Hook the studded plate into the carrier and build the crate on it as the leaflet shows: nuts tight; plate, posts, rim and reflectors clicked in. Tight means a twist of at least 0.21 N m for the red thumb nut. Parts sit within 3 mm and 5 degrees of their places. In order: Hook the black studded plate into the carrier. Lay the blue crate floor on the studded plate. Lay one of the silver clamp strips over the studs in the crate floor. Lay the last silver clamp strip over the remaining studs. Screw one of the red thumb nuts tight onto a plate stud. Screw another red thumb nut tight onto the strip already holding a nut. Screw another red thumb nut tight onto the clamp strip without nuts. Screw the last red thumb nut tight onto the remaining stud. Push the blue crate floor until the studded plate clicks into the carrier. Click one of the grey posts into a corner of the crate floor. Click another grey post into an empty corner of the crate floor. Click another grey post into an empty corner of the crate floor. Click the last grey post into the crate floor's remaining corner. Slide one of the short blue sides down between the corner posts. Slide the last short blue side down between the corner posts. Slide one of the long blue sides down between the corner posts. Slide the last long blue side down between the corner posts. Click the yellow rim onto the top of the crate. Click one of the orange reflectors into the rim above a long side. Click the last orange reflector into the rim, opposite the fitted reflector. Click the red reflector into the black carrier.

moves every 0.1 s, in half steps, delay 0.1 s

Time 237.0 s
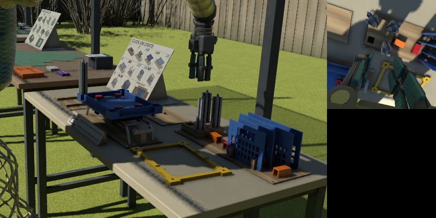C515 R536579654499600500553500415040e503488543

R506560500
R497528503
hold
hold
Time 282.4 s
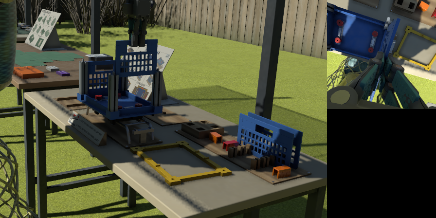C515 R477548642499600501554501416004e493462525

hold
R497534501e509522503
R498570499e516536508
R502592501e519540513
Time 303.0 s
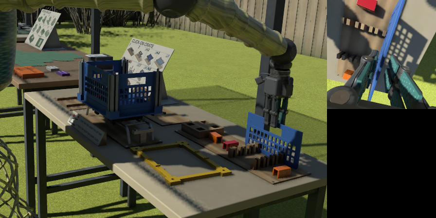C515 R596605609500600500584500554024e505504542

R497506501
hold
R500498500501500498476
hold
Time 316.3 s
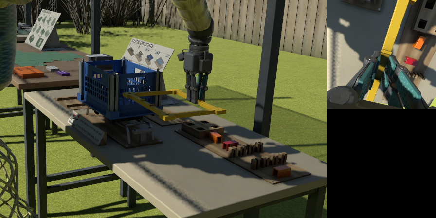C515 R528585612500600500587500548016e491483506

R475404534499498502500e496462511
R467418544e501464522
R460438558e508464537
R450462574498498499500e516470555
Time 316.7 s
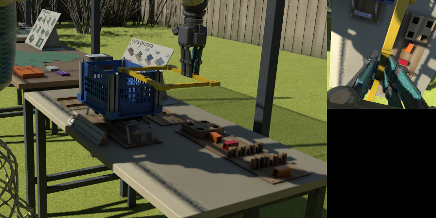C515 R522566621499600500587500549016e490475508

R445476582e519474564
R440484585499498502500e520476569
R441486583501496503500e518476574
R441486583e517478578
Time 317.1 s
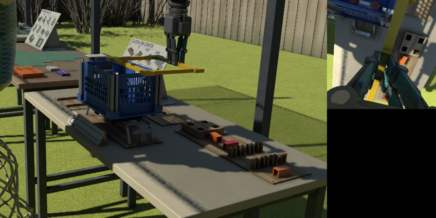C515 R510561638500600500586501551016e494469522

R441488583e515480578
R441488583499498502500e513480581
R442486583e511482582
R442486585500498500500e508484586
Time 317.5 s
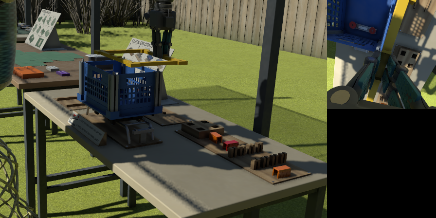C515 R496558656499600499585501552016e497463539

R442488583e504484584
R441492583502496501500e501486587
R444504580e501494585
R456530563499498502500e505510574
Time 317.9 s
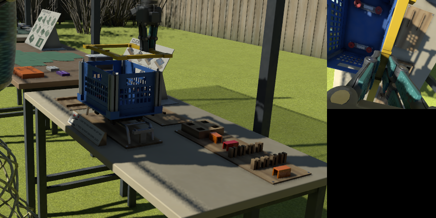C515 R483556674499600500584501554016e498460559

R471552540499498502500e508522556
R487540519
hold
R499498497
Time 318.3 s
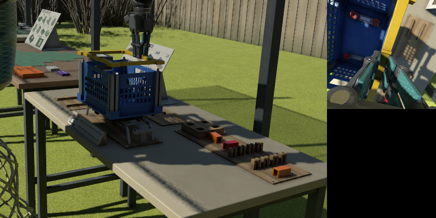C515 R478564682499600499584501554016e498462572

hold
R500502500
R502512501499500502500
R503520499
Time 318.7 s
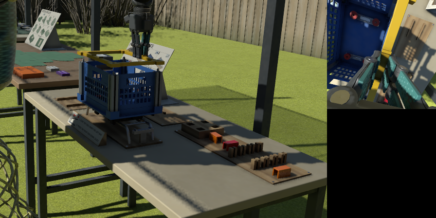C515 R478565682499600500584501555016e499463571

R501522498
R500518500
R498516499
R500514500
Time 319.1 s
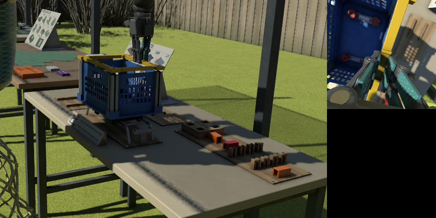C515 R478569682498600500584502555016e499465572

R500508500
Re503508499
R499502502
hold
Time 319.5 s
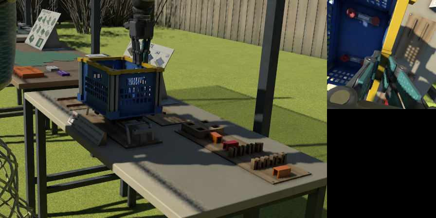C515 R478571682499600500584501554016e499466572

R500500500
hold
hold
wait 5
R500498500500500500540
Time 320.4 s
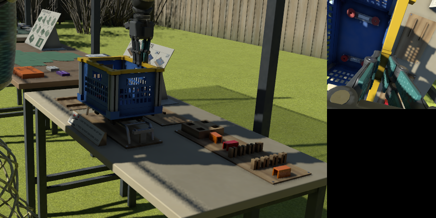C515 R478571681499600500584501554016e500466572

R500500500500500500540
R500500500500500500540
R497500501500500500521
R497500501500500500540
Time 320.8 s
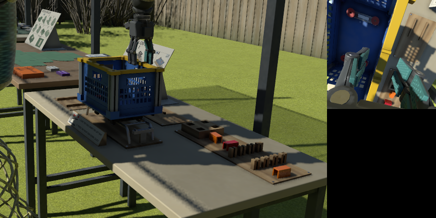C515 R478571681499600500584501554060e500466572

R499498502500500500540
R500498500499500502540
R498500499505500493517
R495504496511500481500
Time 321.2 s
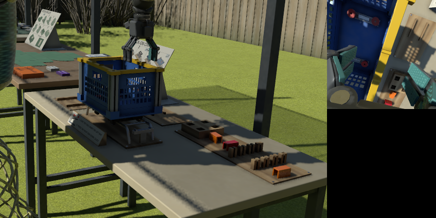C515 R478571682499600500584501554103e499466572

R491502495516500474500e491474488
R489504494519500471500e493478491
R491508495519500471500e492480497
R492508497519500471500e495484502
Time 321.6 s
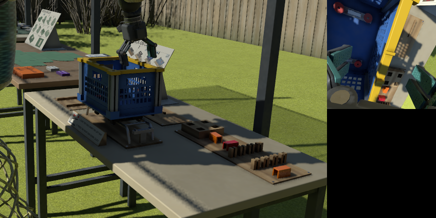C515 R476572680518597513582477553112e498461570

R492510497519500471500e497496508
R494512498517500470500e500502511
R496514499517500470500e505516515
R496516499519500471500e506522519
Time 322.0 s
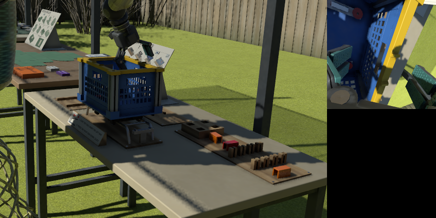C515 R475574680539588526574453548112e497459572

R496518499519500471500e510530520
R497518501517500470500e512540526
R497520501517500470500e513544530
R499522502519500471500
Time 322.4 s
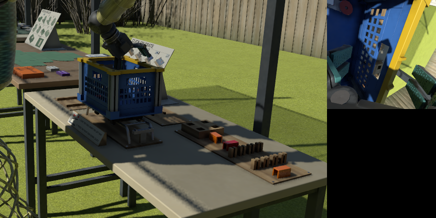C515 R475578679557573537562432539112e499466576

R500522500519500471500
R500524500517500470500
R499516502513498477500
hold
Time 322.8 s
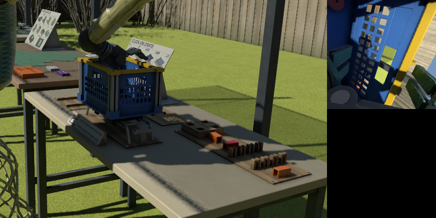C515 R474583679571554546545416529112e501477585

R498500499
R498500499500502500500
hold
R502500501500500500500
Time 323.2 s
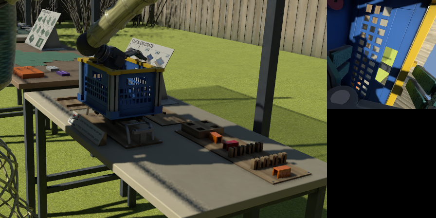C515 R474584679572551547543414527112e501479587

R500504500
R500510500
R500514500501500498500
R501512503503500497500
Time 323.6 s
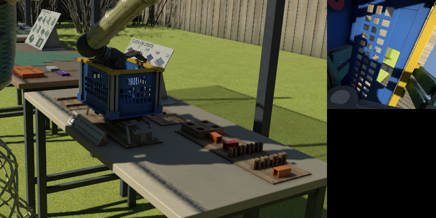C515 R475585680572551547543414527112e501480587

R499508502503500497500e496504516
R500506500e491482524
R502508501501500496500e488478534
R502510501502500494500e486482540
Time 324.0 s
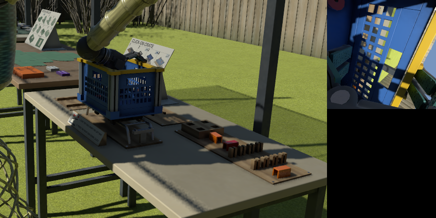C515 R475586680573550548542413526112e500479590

Re486484540
R504512501505500493500e488490538
Re490494535
R504514501503500491500e491498537
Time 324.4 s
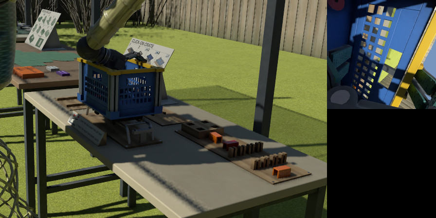C515 R474586680572550548543413526112e497472596

Re488502540
R504516501506500489500e490504541
Re490512539
hold
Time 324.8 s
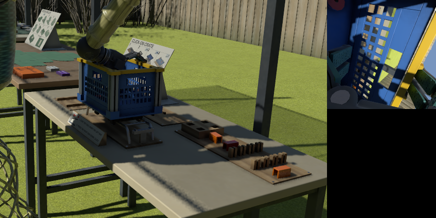C515 R474586680572550548542413526112e494467600

hold
hold
R506516502507500487500e496520535
R506518502e488512547
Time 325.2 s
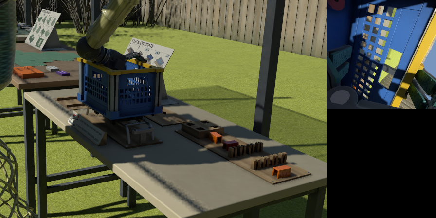C515 R474586680572550548542413526112e494466601

R506520502507500486500e489514549
Re489522547
R506518502
hold
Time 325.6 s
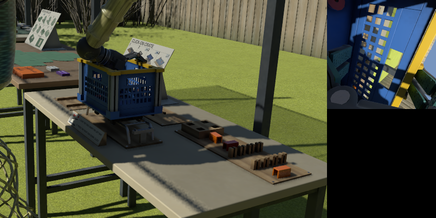C515 R474587680572550548542413526112e491462605

hold
R504506499503500492500
R501492498497500503500
R495474496491500514500
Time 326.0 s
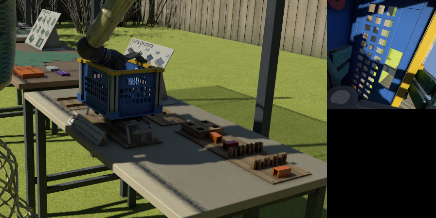C515 R475587680572551547544414527112e491462605

R489460494486500521500
R490462492485500524500
R491472495484500528500
R493478495481500529500
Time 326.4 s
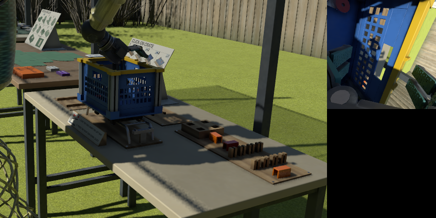C515 R473579678562567541557426536112e488449597

R493478495481500529500
R493476495481500529500
R493478495480500531500e469446478
R497478497482500532500
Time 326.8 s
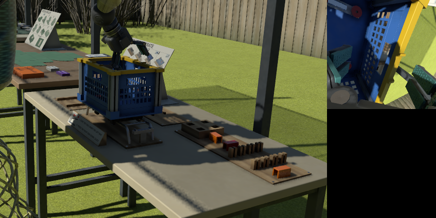C515 R471574677545584529571446546112e482435590

R497478497483502530500
R498476499481502529500
R497476501481500529500e498492482
R497478501481500529500e520516469
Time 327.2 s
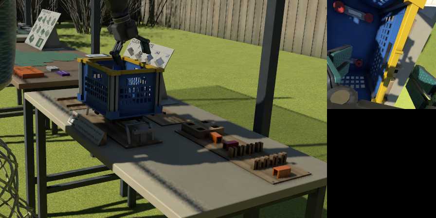C515 R471569677525595517580470551112e476426587

R501480498481500529500
R501480498480500531500
R503478497484498528500
R520468480489486517500
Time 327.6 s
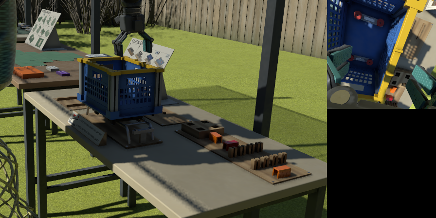C515 R471564677503600503584496554112e481431581

R545460457495476507460e518516426
R565476438499472502460e520522414
R576502431500472500460e521530416
R579520433498474499460e519536424
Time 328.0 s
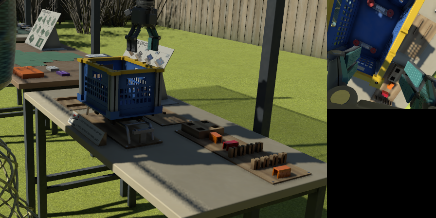C515 R482558667498600500573502568075e486436566

R579524433498474499473e516536427
R578524430499474497500e513536428
R576522430501476498500e510534431
R576528431500476500500e510536438
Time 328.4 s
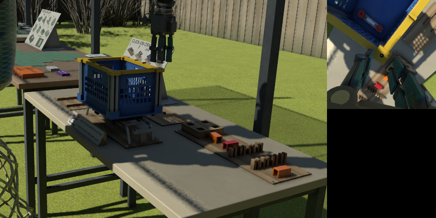C515 R500563652498600499558501582040e490445549

R577532434498476499500e509540439
R576534436499476497500
R575536433499476497500
R573538433500476500500e504540453
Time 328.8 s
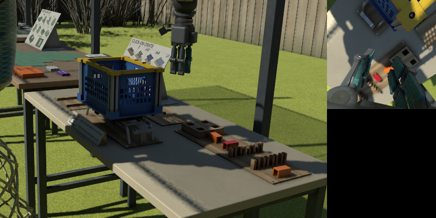C515 R518570637499600499542501591040e492454536

R572538435500476500500e505544455
R574538435499476497500e504542459
R574540437499476497500
R574538437501474498500
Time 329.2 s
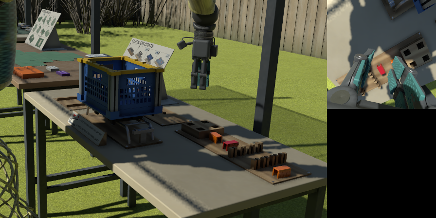C515 R535579623499600499524501597040e494463526

R574538435500474500500e504542472
R574538435500476500500e503540474
R574540435501476498500e503536480
R574538435499476497500e502536482
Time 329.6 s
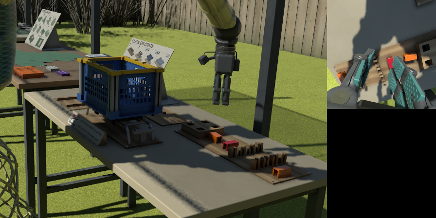C515 R551588609499600500505500600040e494472520

R572538435499476497500e505540487
R574538437501476498500e507542492
R575538438501476498500e508540496
R574538435501476498500e508538501
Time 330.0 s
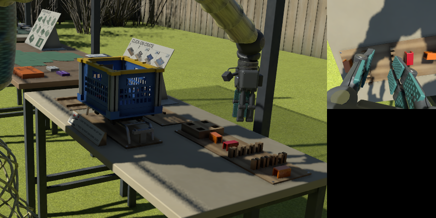C515 R568597594499600500487500599040e495481517

R574538437500476500500e507540505
R574536437498474499500e512546513
R569536444499476497500e510546512
R545526463501484498500e506530508
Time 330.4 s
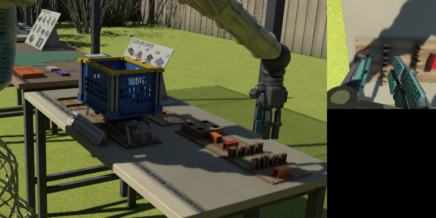C515 R585606580499600499468500595040e498490518

R518512485501492498500
R508504496499496497500
R505504498499496497500
R505506498
